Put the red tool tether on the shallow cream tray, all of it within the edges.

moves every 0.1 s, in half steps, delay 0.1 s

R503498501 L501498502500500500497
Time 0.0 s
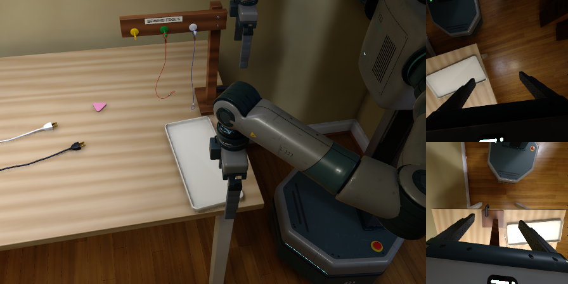C548 R537687518500600500507500400128e552614601 L524692392500600500508500400128e598636351

L498496512502502504500
L493492525504504509491
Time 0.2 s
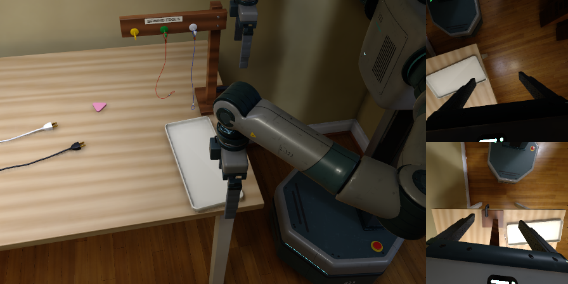C548 R537687518500600500507500400128e552614601 L524692392500600500508500400125e598636351

L485486547506510519500
L474480572510516528492
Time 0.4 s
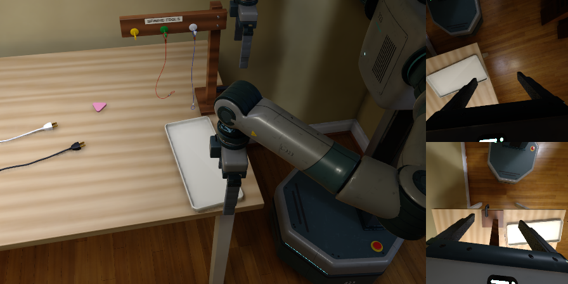C548 R537687517500600500507500400128e552614601 L523691393498600501506501400116e598636351

L468474594513520536500
R502500504 L462470605516522539491
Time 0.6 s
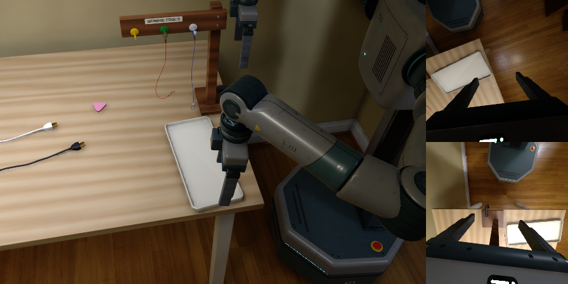C548 R537687517500600500507500400128e552614601 L521690399490599504502504400108e598637351

L460470610518524542500e496506502
L459468613518524542492e494506502
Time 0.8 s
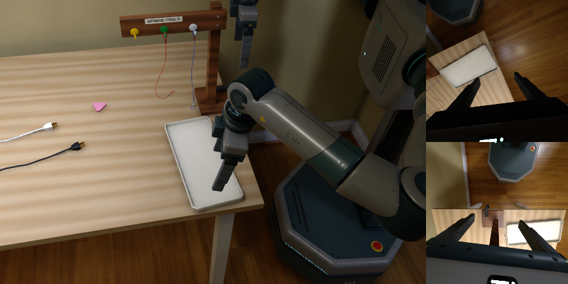C548 R537687518500600500507500400128e552614601 L518688407480598509495508400099e598637351

L459468613519524544500e494508502
L459468615519524544491
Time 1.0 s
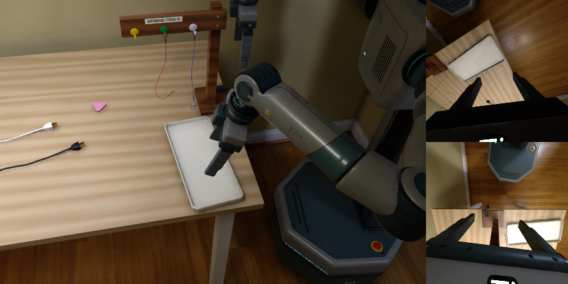C548 R537687518500600500507500400128e552614601 L515686415470594515488512401091e598637351

L460468612519524544500
L460468612519524544491
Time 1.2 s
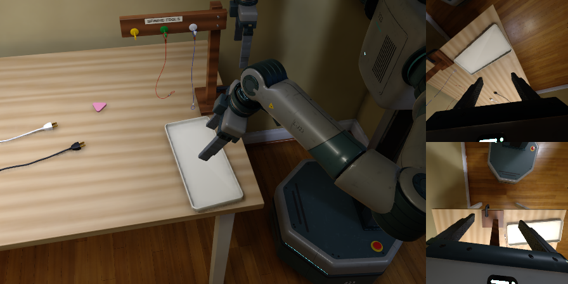C548 R537688518500600500507500400128e552614601 L511683424460589521480514403082e598638351

L460468612519526544500
L461468614519526544492
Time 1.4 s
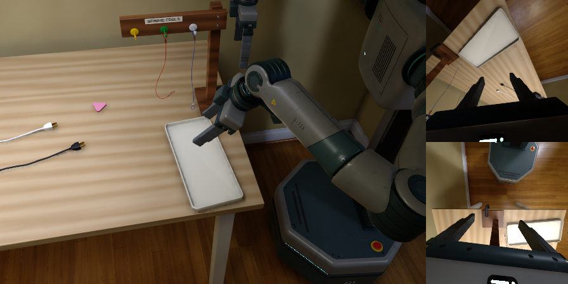C548 R537688518500600500507500400128e552614601 L508681433452583528472516405073e597640351

L461468614517524545500e472528516
L461468614517524545491e467530520
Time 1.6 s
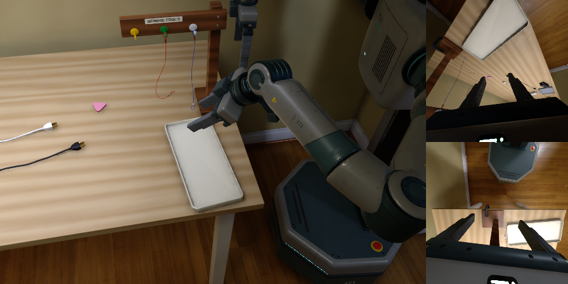C548 R537688518500600500507500400128e552614601 L505679441445575536464517408065e595642352

L461468614519524544500e464534524
L460468612518524542492e463538524
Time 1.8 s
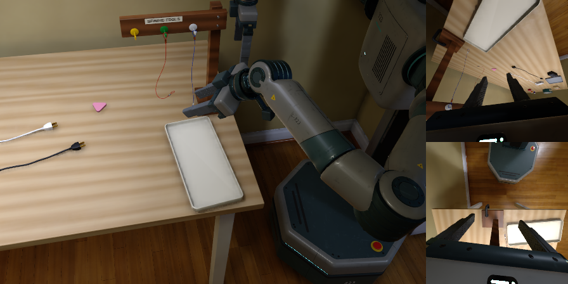C548 R537687518500600500507500400128e552614601 L501677450439567542456516412056e593644353

L462468611518524542500
L462466611519524544491
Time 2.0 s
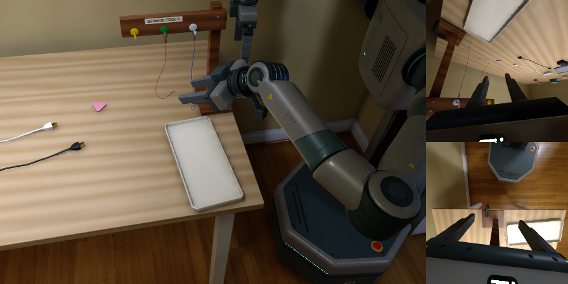C548 R537688518500600500507500400128e552614601 L498674459435558549449514415048e590646355

L462466611519524544500
L462466611519524544493
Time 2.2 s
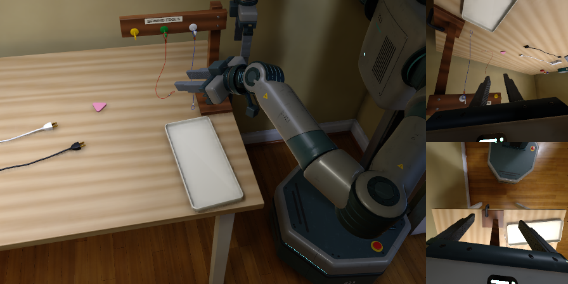C548 R537688518500600500507500400128e552614601 L495672467432547556442512420039e587650358

R503498501 L460472610516524543500
L455478606514522539500
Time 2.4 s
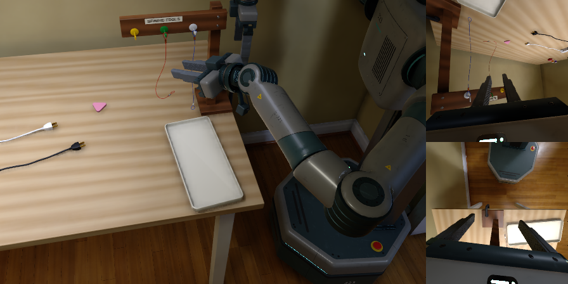C548 R537687518500600500507500400128e552614601 L492669476431537563435509424032e583654361

L455488593512518534500
L453496578510512524500
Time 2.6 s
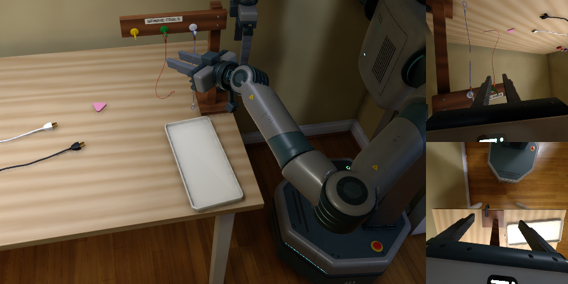C548 R537687518500600500507500400128e552614601 L488668484432527568430504429032e579660365

L460502560507508517500
L470502541505504511497
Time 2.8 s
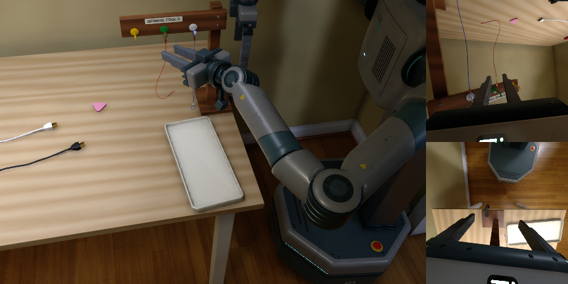C548 R537687518500600500507500400128e552614601 L484668490433521571427502431032e575664370

L482502525503502507497
hold
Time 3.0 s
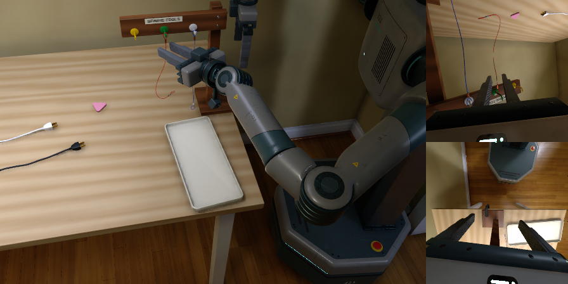C548 R537687518500600500507500400128e552614601 L481668494433519572427500432029e572666373

L498498505
hold
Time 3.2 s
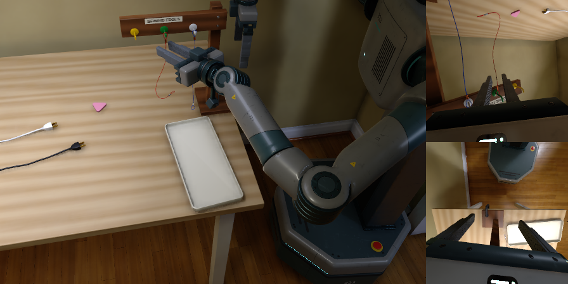C548 R537687518500600500507500400128e552614601 L481668494433517572426500432029e571668375

hold
hold
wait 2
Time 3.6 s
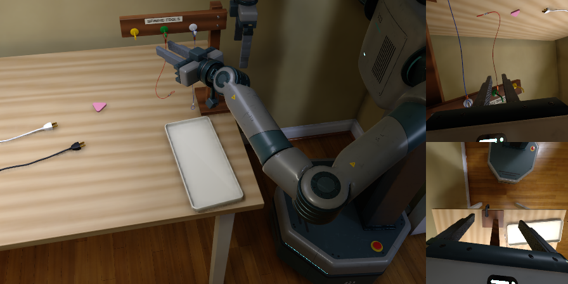C548 R537687518500600500507500400128e552614601 L481668495433517572427500432029e571668375

hold
hold
L505496502
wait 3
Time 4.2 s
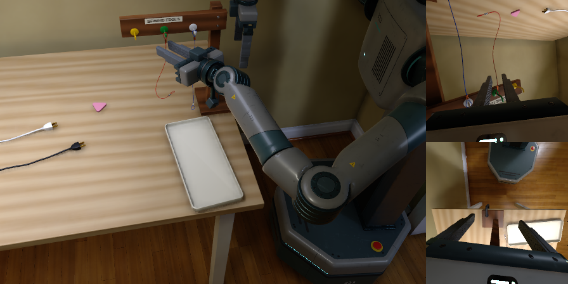C548 R537687518500600500507500400128e552614601 L481668495433517572427500432029e571668375

L503498501500500500471
hold
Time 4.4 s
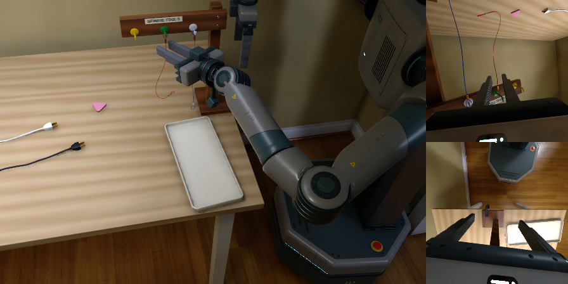C548 R537687518500600500507500400128e552614601 L481668495433517572427500432029e571668375

hold
hold
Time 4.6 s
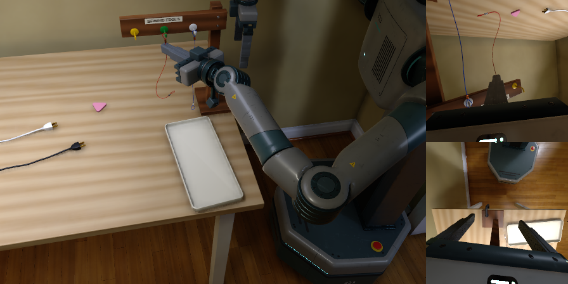C548 R537687518500600500507500400128e552614601 L481668495433517572427500432000e571668375

hold
L503496497
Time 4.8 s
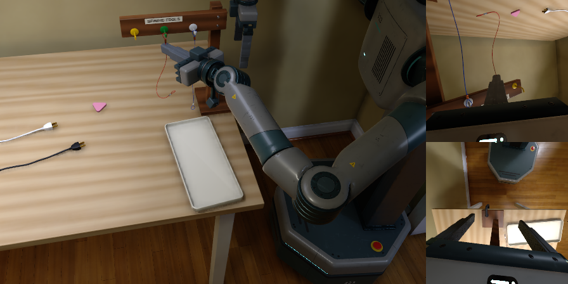C548 R537687518500600500507500400128e552614601 L481668495433517572427500432000e571668375

L503492492
L506490484
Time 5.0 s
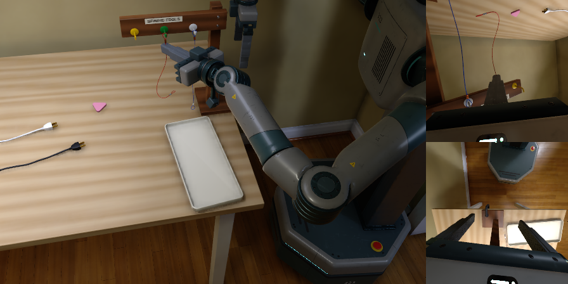C548 R537687518500600500507500400128e552614601 L481668494433517572427500432000e571668375

L509490479e512478482
L509490475e515478479
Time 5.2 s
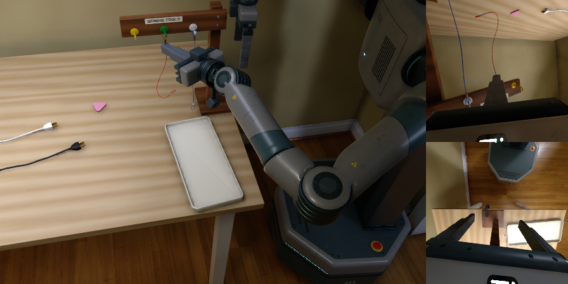C548 R537687518500600500507500400128e552614601 L481668494433517572427500432000e572667374

L509490475
L508486477
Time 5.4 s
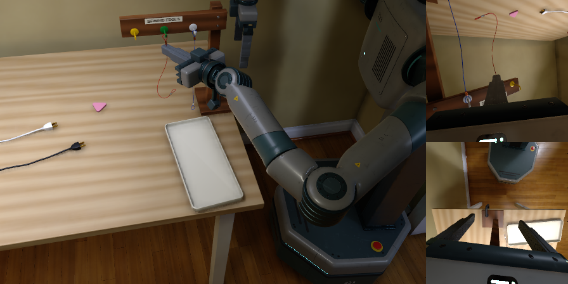C548 R537687518500600500507500400128e552614601 L482667491433517572427500432000e573666372

L506482482
L505476487
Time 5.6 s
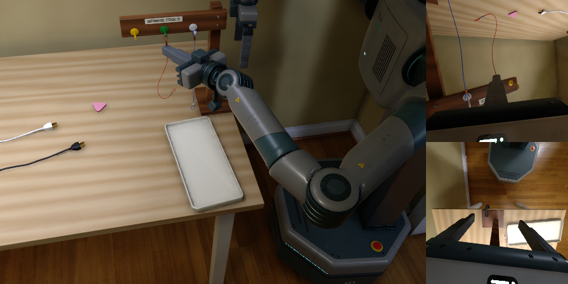C548 R537687518500600500507500400128e552614601 L482666489433517572427500432000e574665371

L506474489
L507474482
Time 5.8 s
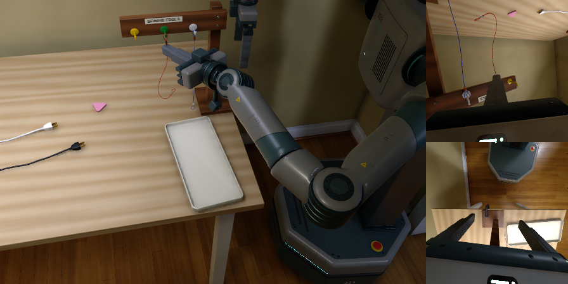C548 R537688518500600500507500400128e552614601 L482664488433517572427500432000e575663370

L508480473
L509486466
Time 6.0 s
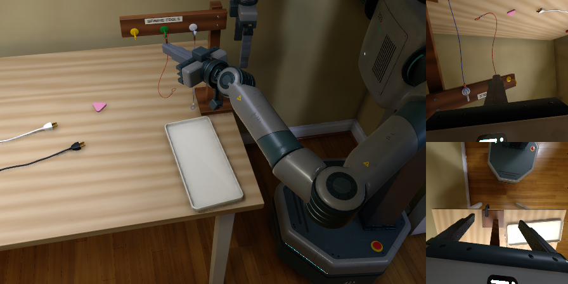C548 R537687518500600500507500400128e552614601 L483663487433517572427500432000e575661369

L512490460
L511494465
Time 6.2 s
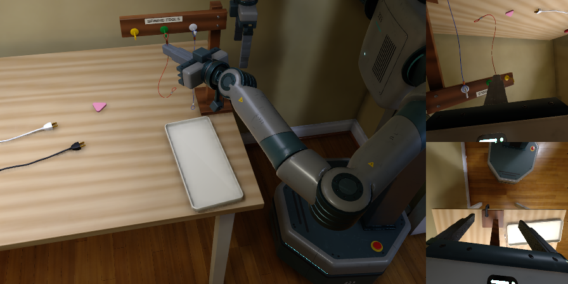C548 R537687518500600500507500400128e552614601 L483661484433517572427500432000e577659367

hold
hold
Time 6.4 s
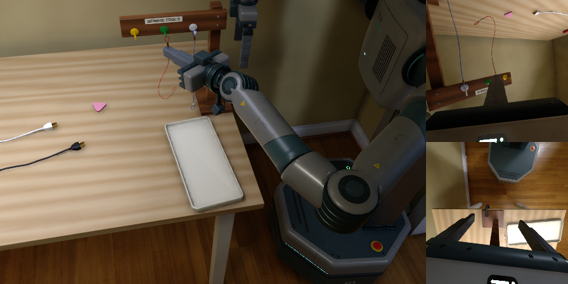C548 R537687518500600500507500400128e552614601 L484661481433517572427500432000e579658365

hold
hold
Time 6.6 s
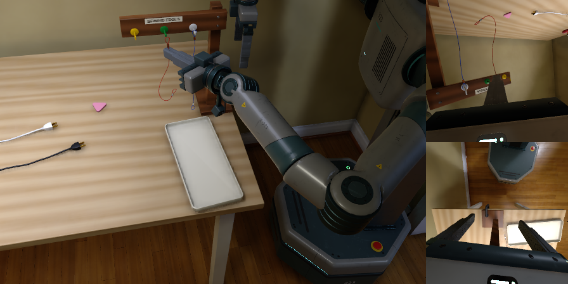C548 R537687518500600500507500400128e552614601 L484661480433517572427500432000e580657364

hold
hold
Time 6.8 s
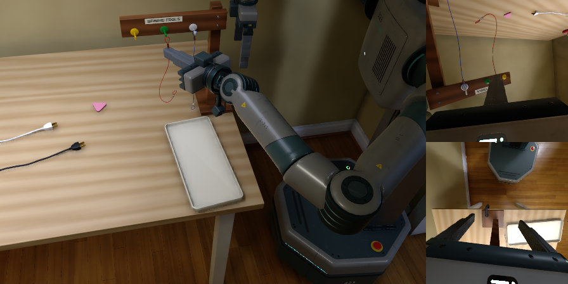C548 R537687518500600500507500400128e552614601 L484661480433517572427500432000e580657364

hold
hold
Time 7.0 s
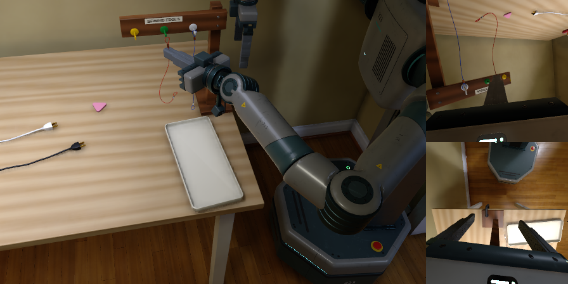C548 R537687518500600500507500400128e552614601 L484661480433517572427500432000e580657364

hold
hold
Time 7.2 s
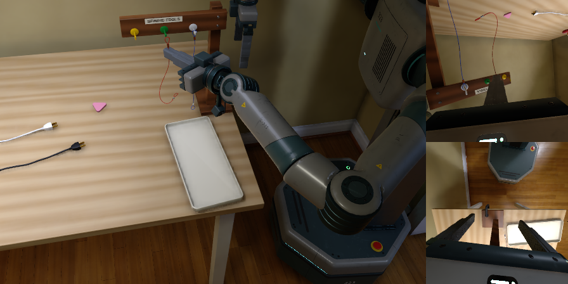C548 R537687518500600500507500400128e552614601 L484661480433517572427500432000e580657364

hold
hold
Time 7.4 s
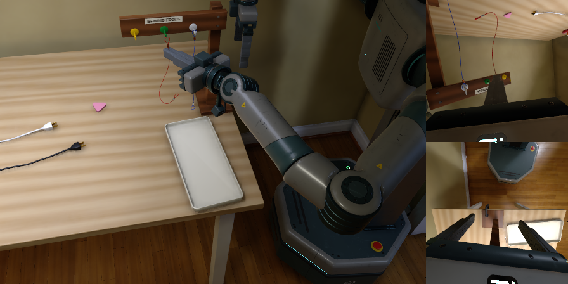C548 R537687518500600500507500400128e552614601 L484661480433517572427500432000e580657364

hold
hold
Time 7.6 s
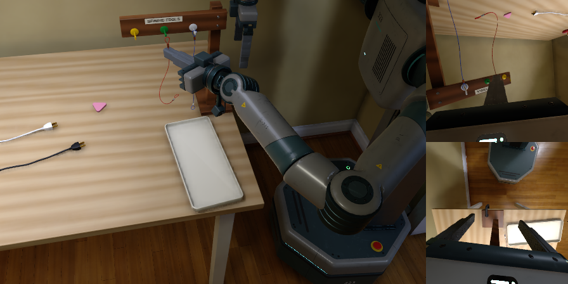C548 R537687518500600500507500400128e552614601 L484661480433517572427500432000e580657364

hold
hold
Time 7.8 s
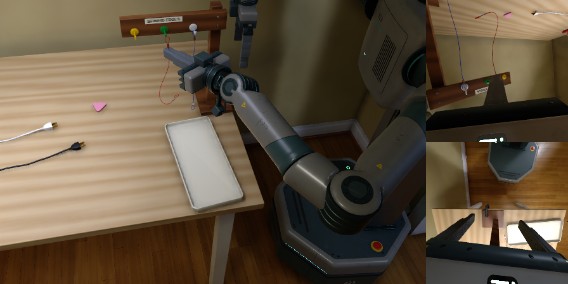C548 R537687518500600500507500400128e552614601 L484661480433517572427500432000e580657364

L510506492497502499500
L519516479492504497500
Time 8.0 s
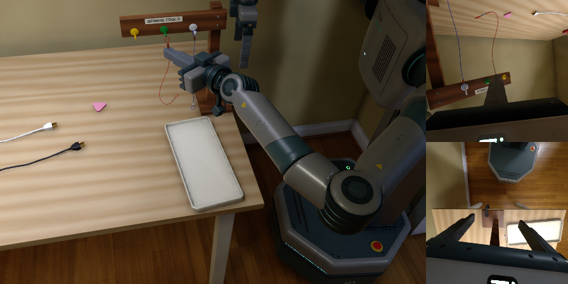C548 R537687518500600500507500400128e552614601 L484661480433517572427500432000e580657364

L533528460487508495500
L545538446482512493500
